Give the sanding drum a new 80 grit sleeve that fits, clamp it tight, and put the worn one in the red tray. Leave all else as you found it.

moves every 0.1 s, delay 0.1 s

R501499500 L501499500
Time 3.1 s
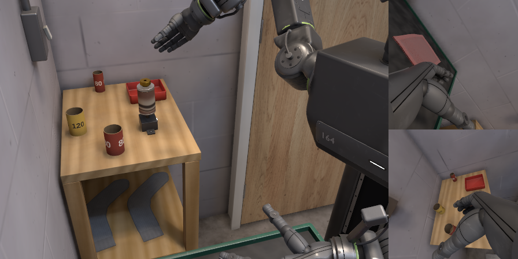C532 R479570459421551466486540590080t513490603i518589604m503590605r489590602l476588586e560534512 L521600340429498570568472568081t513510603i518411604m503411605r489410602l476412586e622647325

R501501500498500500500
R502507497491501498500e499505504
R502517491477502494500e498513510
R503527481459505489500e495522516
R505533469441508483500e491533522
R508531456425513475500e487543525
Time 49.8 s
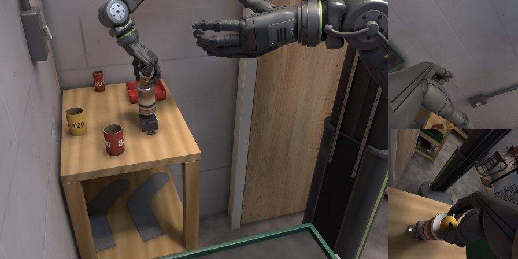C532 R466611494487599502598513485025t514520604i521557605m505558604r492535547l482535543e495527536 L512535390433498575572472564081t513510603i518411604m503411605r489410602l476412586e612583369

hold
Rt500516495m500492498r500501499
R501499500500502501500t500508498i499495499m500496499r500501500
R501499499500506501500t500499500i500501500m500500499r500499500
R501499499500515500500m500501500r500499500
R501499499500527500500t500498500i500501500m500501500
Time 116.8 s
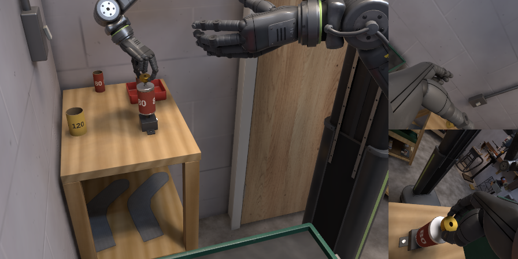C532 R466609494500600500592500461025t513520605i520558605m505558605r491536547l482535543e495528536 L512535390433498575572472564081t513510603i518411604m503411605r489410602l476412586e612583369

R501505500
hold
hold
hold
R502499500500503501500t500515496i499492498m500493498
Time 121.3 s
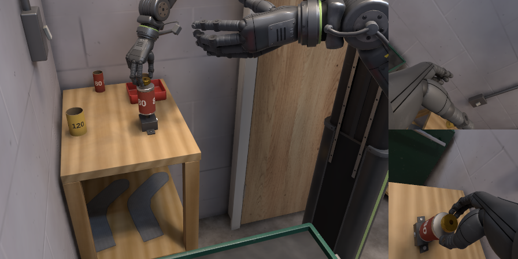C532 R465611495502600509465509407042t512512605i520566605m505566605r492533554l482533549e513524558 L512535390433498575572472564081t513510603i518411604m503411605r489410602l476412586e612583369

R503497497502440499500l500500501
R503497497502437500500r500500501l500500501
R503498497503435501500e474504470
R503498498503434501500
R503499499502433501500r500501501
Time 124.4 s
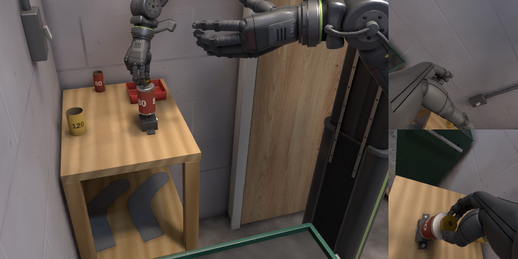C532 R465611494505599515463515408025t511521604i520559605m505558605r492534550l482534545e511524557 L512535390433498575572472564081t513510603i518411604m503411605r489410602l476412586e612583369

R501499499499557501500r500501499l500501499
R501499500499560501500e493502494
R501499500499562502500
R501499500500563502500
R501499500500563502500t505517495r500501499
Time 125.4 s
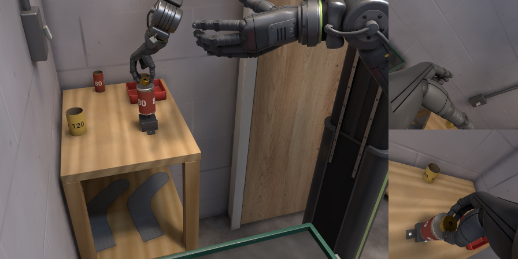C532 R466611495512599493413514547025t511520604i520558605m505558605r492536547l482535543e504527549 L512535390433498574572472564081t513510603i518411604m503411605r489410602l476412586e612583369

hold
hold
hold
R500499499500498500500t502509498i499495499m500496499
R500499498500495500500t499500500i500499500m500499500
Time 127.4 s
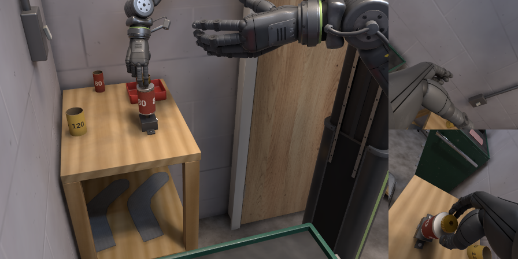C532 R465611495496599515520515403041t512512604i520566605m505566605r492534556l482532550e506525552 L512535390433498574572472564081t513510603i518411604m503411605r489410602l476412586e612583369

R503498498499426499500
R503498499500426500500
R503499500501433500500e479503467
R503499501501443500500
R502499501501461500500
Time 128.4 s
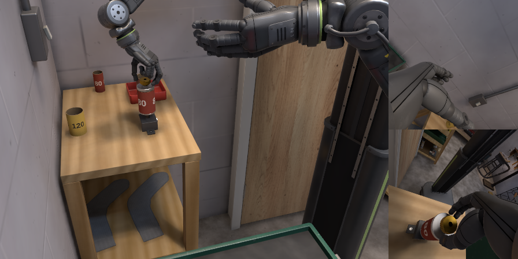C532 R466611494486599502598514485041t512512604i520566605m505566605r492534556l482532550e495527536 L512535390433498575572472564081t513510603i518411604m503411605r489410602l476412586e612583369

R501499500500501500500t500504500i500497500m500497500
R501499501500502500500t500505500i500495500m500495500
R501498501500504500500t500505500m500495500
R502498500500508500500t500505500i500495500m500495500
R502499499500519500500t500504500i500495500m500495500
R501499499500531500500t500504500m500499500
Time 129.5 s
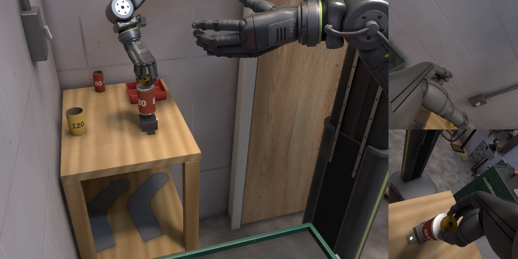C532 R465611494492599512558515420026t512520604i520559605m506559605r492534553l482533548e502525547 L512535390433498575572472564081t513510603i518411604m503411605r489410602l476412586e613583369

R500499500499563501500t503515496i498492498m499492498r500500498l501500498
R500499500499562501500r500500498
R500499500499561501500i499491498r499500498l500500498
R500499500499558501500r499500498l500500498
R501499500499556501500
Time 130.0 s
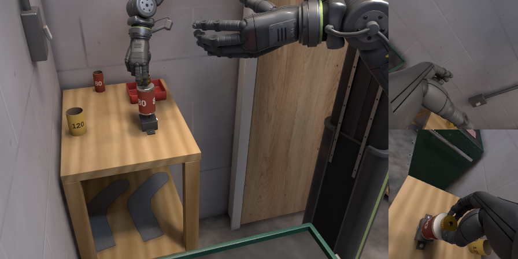C532 R465611494503599515480516403025t513521604i520559605m505558605r492534551l483533546e509524555 L512535390433498575572472564081t513510603i518411604m503411605r489410602l476412586e613583369

R501499500499556501500t501515496r500501498l500501498
R501499500499558501500
R500499501500560501500
R500499501500562501500
R500499501501563501500r500501499l500501499
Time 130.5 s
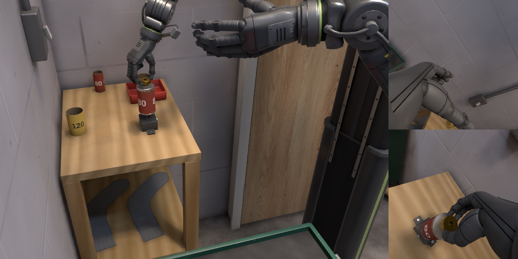C532 R466611494513599507414515452025t512521604i520559605m505558605r492534548l482534543e512524558 L511535390433498575572472564081t513510603i518411604m503411605r489410602l476412586e612583369

R501499501501563502500
R501499501501559501500e477505475
R501499501500552501500
R501499501500539501500
hold
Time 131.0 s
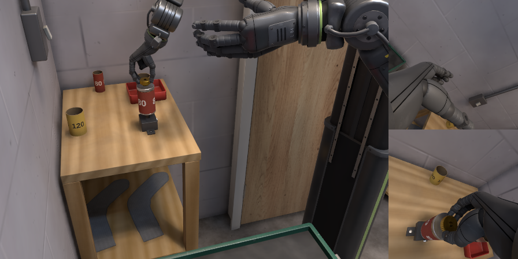C532 R465611494513599495408514536025t512520604i520558605m505558605r492535547l482535543e505527550 L512536390433498574572472564081t513510603i518411604m503411605r489410602l476412586e612583369

R502499500501509500500
hold
hold
hold
R501499500500498500500t502512497i499494499m500495498r500501499
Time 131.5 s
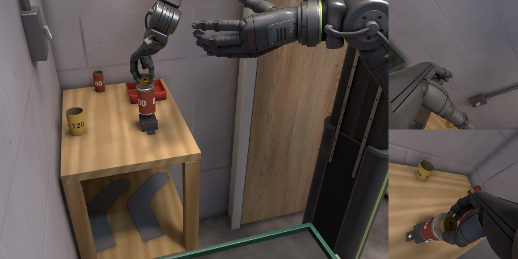C532 R465611494511599493417513554025t512520604i520558605m505558605r492535547l482535543e503527547 L512535390433498575572472564081t513510603i518411604m503411605r489410602l476412586e612583369

R501499500500495500500t501504499i500498499m500498499r500501500
R501499500500485500500t500499500i500501500m500501500r500499500
R501499500500473500500t500499500i500501500m500501500r500499500
R501499499500456500500t500499500i500502500m500502500
R501499499500441499500t499498500i500503500m500503500
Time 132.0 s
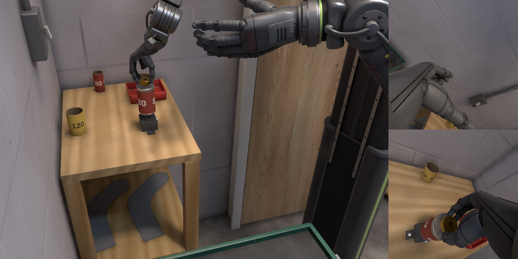C532 R465611494513599495410514540028t512518604i520559605m504559605r492535547l482535543e504527549 L512535390433498575572472564081t513510603i518411604m503411605r489410602l476412586e612583369

R502499499500431499500t499495500i500506500m500506500r500500501l500500501
R502499499499428500500t500495500r500499503l500499503
R502498499499433501500m501504500l500498505
R500498499498439501500r500499505l500499503
R500498499499443501500
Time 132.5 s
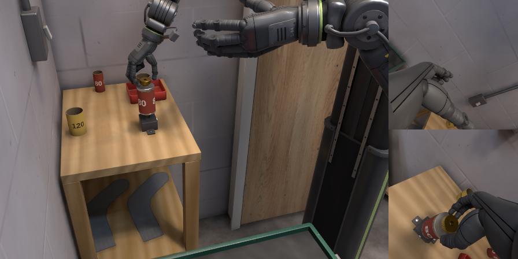C532 R466612494513599509415516450039t512513604i521565605m505565605r492534550l482534545e512524558 L512535390433498575572472564081t513510603i518411604m503411605r489410602l476412586e612583369

R500498498499445501500t501500500i499501500r500500503l501500501
R501498498499446500500r500500503e487498490
R502498498499442500500r500500502l500500501
R502498499499435500500l500500501
R503498498499429500500l500500501
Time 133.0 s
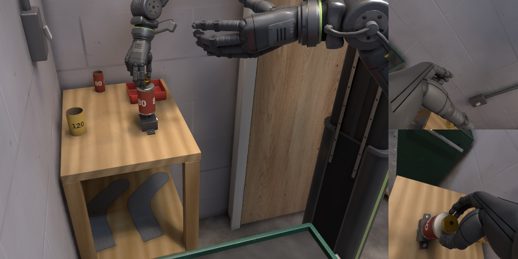C532 R466612495503599516480516403041t513513604i520566605m505566605r492533555l482533548e509524555 L512535390433498574572472564081t513510603i518411604m503411605r489410602l476412586e612583369

R503498498499426499500l500500502
R503498498499426499500
R503499499500426499500e475504463
R503499500500433499500
R503499501501443499500
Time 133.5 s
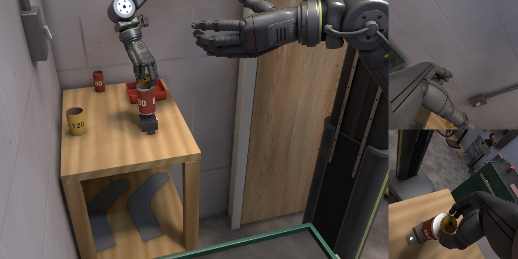C532 R465611494489599509575514436041t513513604i520566605m505566605r492533555l482533550e500526543 L511535390433498574572472564081t513510603i518411604m503411605r489410602l476412586e612583369

R502499501501461499500
R502499501501479500500
hold
hold
hold
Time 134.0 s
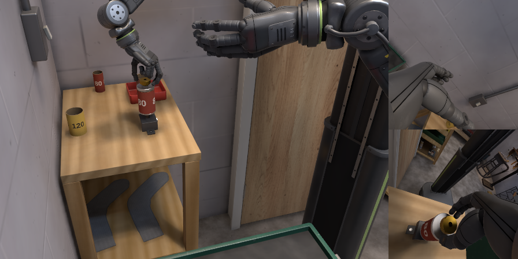C532 R466611494486599502598514484041t513513604i520566605m505566605r492533555l482533550e495527536 L512535390433498575572472564081t513510603i518411604m503411605r489410602l476412586e612583369

hold
Rt500503500i500497500m500497500
R501499499500502500500t500505500i500492500m500495500
R501499499500504500500i500496500m500495500
R501499500500508500500t500504500i500496500m500495500
R502499500500518500500t500504500i500496500m500495500
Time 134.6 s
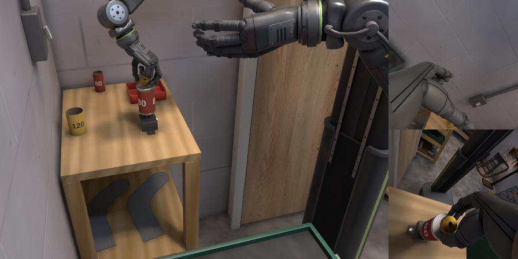C532 R466611494486599503598514483032t513517604i520561605m505562605r492533555l482533550e495527536 L512535390433498575572472564081t513510603i518411604m503411605r489410602l476412586e612583369

R502499499500531500500
R501500499500545501500t500501500i500501500m500499500e510497518
R500500499500554501500t501508499i500499500m500497499r500500499l500500499
R500499499499560501500t502515497i499495499m499494498r500500498l500500498
R500499500499562500500t502517495i499491498m499492497r500500497l501500498
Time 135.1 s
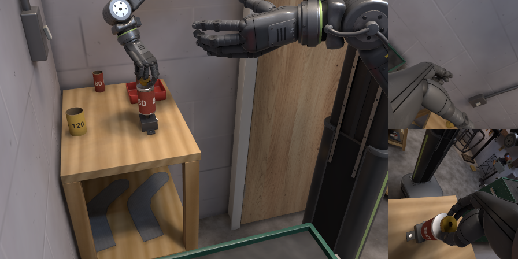C532 R466611494489599509578515439028t512519604i520560605m506559605r492533555l482533550e499526542 L512535390433498575572472564081t513510603i518411604m503411605r489410602l476412586e612583369

R501499500499563500500t503516495l501501498
R501499500499563500500t503517495i499490497m500491497r500500498l501501498
R501499500499562501500r500500498l500500498
R501498500499561501500t504517496i499490498r500500498l500500498
R501498500499558501500r500500498l500500498
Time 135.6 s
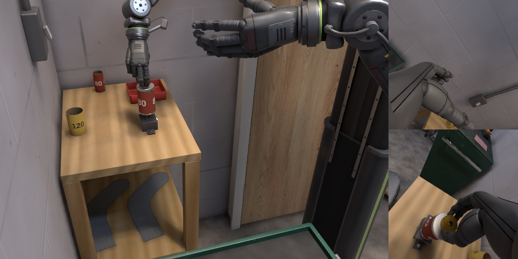C532 R465612494501599515498515401025t511521604i520559605m505558605r492533551l483534546e508525554 L512535390433498575572472564081t513510603i518411604m503411605r489410602l476412586e612583369

R501498500499556501500
R502499500499556501500r500501498l500500498
R502499499500558501500
R501499499500560501500
R501499500500561501500
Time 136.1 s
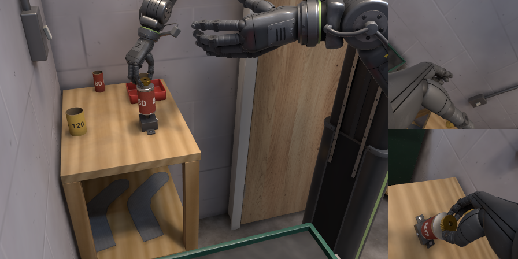C532 R465612494512599509424515437025t512521604i520559605m505558605r492534548l482534544e512524558 L511535390433498575572472564081t513510603i518411604m503411605r489410602l476412586e612583369

R501499500500562502500t505517495r499501499l500501499
R501499500501563502500e478506477
R501499499501559501500
R501498499501552501500
R501498499501539501500
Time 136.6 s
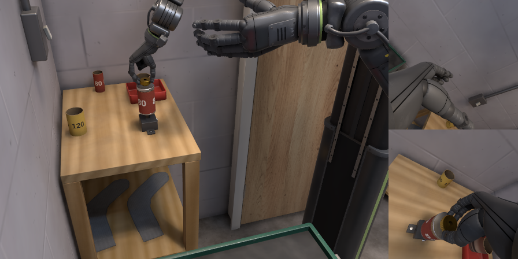C532 R466612495514599495405515529025t512520604i520559605m505557605r491535547l482535542e505527550 L512535390433498575572472564081t513510603i518411604m503411605r489410602l476412586e612583369

R501498499501522501500
hold
hold
R501499499
hold
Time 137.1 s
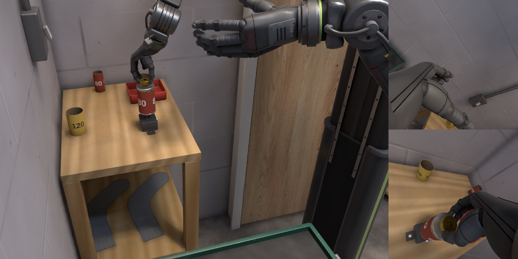C532 R466612495511599492417514553025t512520604i520558605m505557605r491535547l482535542e503528548 L512535390433498575572472564081t513510603i518411604m503411605r489410602l476412586e612583369

Rt504514496i499492498m500494498r500501500
R501498499500498500500t501505499i500497499m500498499
R501498499500495500500t500499500i500501500m500501500r500499500
R501499498501485500500t500499500i500501500m500501500r500499500
R500499498501473500500t500498500i500502500m500502500e506493509
R501499499500455500500t500498500i500502500m500502500
R501499498500441500500t500495500i500505500m500506500r500500501l500500501
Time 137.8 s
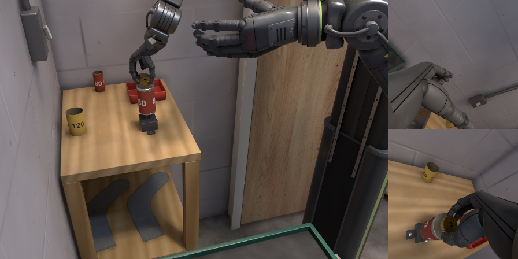C532 R465612494513599495410514540029t512518604i520560605m505559605r492535547l482535542e504527549 L512535390433498575572472564081t513510603i518411604m503411605r489410602l476412586e612583369

R502499499500431500500t501495500i500505500m500506500l500499503
R502499500500428500500r500499505l500498505
R502499500499433500500r500499504l500499503
R501498499499439501500
R500498498499443501500r500500502l501500501
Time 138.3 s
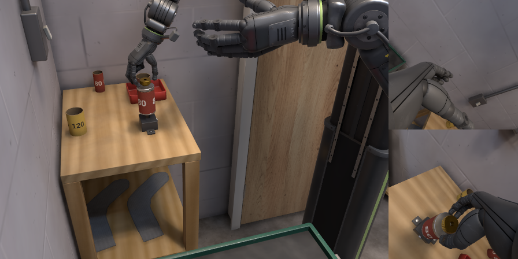C532 R466612494513599508415516450041t513513604i520566605m505566605r492534551l482533547e512524557 L512535390433498575572472564081t513510603i518411604m503411605r489410602l476412586e612583369

R500498498499445501500
R501498499499445501500r500500502l500500501
R501498499499442500500r500500502l500500501
R503499499499435500500l500500501e479502479
R503498498499430499500l500500501
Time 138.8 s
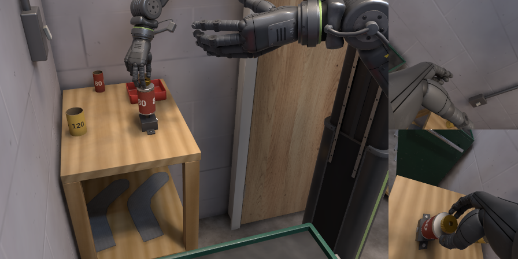C532 R465612495503599515480516403041t513512604i520566605m505566605r492534554l482533548e510524556 L512535390433498575572472564081t513510603i518411604m503411605r489410602l476412586e612583369

R503498498499427499500r500500501l500500501
R503498499499426499500
R503499499499426499500l501500501
R503498500500432500500e479505467
R503499501501443500500
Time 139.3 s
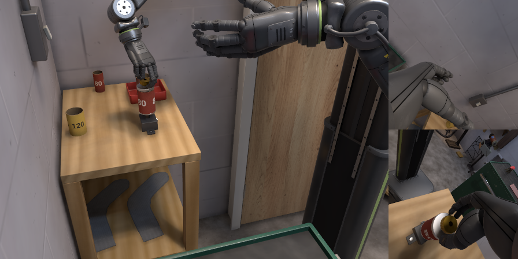C532 R465612494489599509575514436041t513512604i520566605m505566605r492534555l482533549e499527543 L511535390433498574572472564081t513510603i518411604m503411605r489410602l476412586e612583369

R502499501501461500500
R502499501501479500500
hold
hold
hold
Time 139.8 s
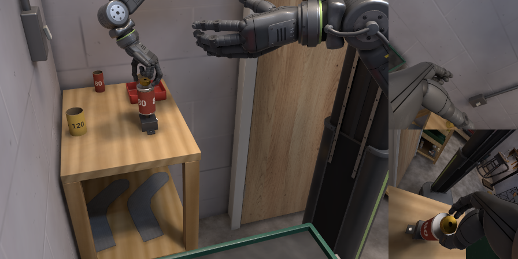C532 R466611494486599502598514485041t513512604i520566605m505566605r492534556l482533550e495527536 L512535390433498574572472564081t513510603i518411604m503411605r489410602l476412586e612583369

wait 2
Rt500501500i500499500
Rt500505500i500495500m500495500
R501499500500502500500
R501499500500504500500t500505500i500495500m500495500
R501499499500509500500t500504500i500495500m500495500
R502499499500519500500t500504500i500496500m500495500
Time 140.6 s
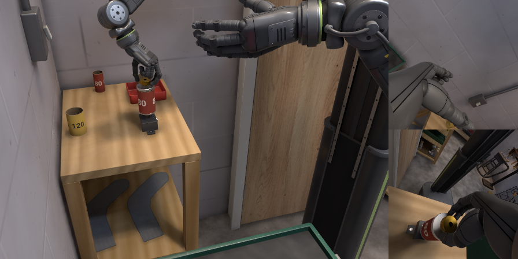C532 R466611494486599502598514483032t513517604i520561605m505561605r492534556l482533550e495527536 L512535390433498575572472564081t513510603i518411604m503411605r489410602l476412586e612583369

R502499499500531500500t500504500i500499500e506498511
R501499499500544500500t500506499i499497499m500498499
R501499499500554500500t501512497i499494498m500496498r500500498l500500498
R500499499500560501500t503518495i498491498m500493497
R500499499500562501500r500500497e521493529
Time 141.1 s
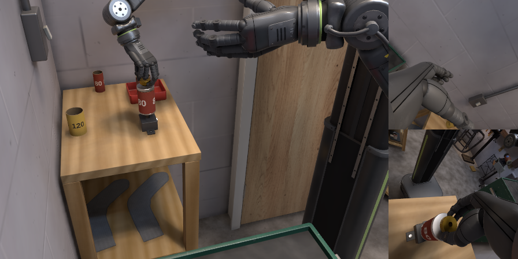C532 R466612494489599509578514439026t512519604i520558605m505558605r492534555l482533549e499527542 L512535390433498575572472564081t513510603i518411604m503411605r489410602l476412586e612583369

R501498500500563501500t503518495i498490498m500492498l501500498
R501499500499562500500r500500498
R501499500499562501500t503517495r500500498l500500498
R500499500499560501500
R501499500499558501500r500500498l500500498
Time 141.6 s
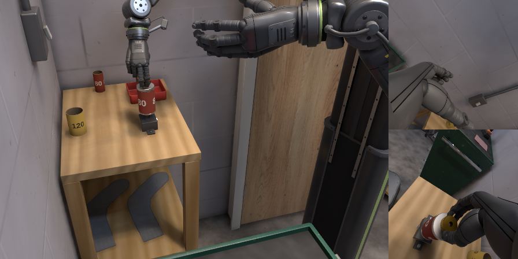C532 R465612494501599515498515401025t512520604i520558605m505558605r492534552l483533546e508524554 L512535390433498575572472564081t513510603i518411604m503411605r489410602l476412586e612583369

R501499500499556501500
R501499500499556501500i499489497m500492497r500500498l500501498
R501499500500558501500
R501499500500560501500
R501499500501561501500r500501499l500501499
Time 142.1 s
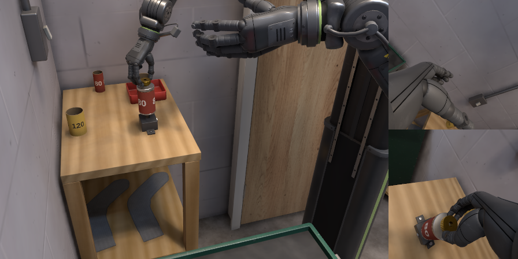C532 R465612494512599509424515437025t512521604i521558605m505558605r492533549l482534544e512524558 L511535390433498575572472564081t513510603i518411604m503411605r489410602l476412586e612583369

R501498500501562502500
R501498500501563502500
R501499500501559502500e477505475
R502499500501552501500t505517495r499501499
R502498500501539501500
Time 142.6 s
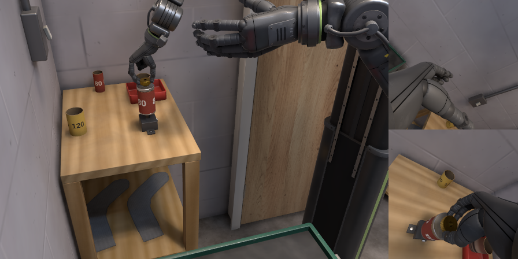C532 R466612494514599496403515522025t511521604i521558605m505558605r492534548l482535543e507527552 L512535390433498574572472564081t513510603i518411604m503411605r489410602l476412586e612583369

R501498500501522500500
R501498500501509500500
hold
hold
R501499499
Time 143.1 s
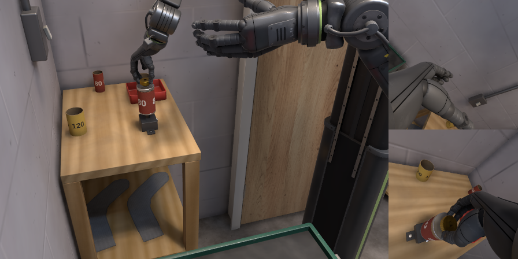C532 R466612494512599492417514553025t513520604i521558605m505557605r491535547l482535543e503527548 L512535390433498575572472564081t513510603i518411604m503411605r489410602l476412586e612583369

Rt503513497i498492498m500494498r500501500
R501498499500498500500t501505499i499497499m500498499
R501498499500494500500t500499500i500501500m500501500r500499500
R501499499500485500500t500499500i500501500m500501500r500499500
R501499499501473500500t500499500i500502500m500502500
R501499499500456500500t500498500i500503500m500502500
